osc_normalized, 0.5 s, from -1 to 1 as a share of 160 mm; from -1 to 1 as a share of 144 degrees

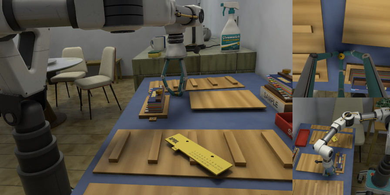R 497 287 814, 0 0 -100, -31 -95 0, 18, tips 0 -16 199, 13 7 200, -14 8 199. Camera 606 -539 1084, -27 91 -32, 96 26 -8

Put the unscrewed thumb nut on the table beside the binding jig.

[-0.001, -0.001, -0.001, 0.000, 0.000, 0.000, 0.73, 0.000, -0.048, 0.010, 0.076, 0.026, 0.018, -0.082, 0.048, 0.027]
